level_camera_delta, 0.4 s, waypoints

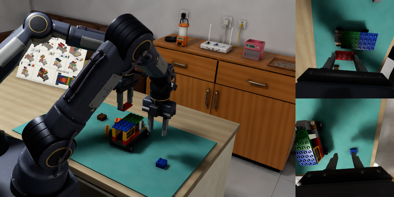R 62 595 980, 0 100 0, 87 0 -50, 44. L -65 571 1137, 0 100 1, -51 1 -86, 57. Base. Camera 719, 2 43 90, 100 -5 0

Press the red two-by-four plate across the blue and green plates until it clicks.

R538536446500500499500 L518512438500498500490 B500500500
